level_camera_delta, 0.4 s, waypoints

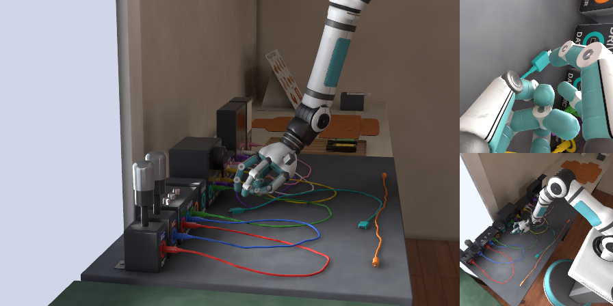R 52 480 1701, -61 75 -25, -58 -21 79, 27, tips 0 11 128, 35 -12 146, 21 30 147, 14 -9 107, 21 8 84. Base. Camera 519, 0 21 98, 100 0 0

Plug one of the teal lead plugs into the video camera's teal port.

R487530500499486501514t500517473i500500500m500500500r498492486l499498510 B500500500
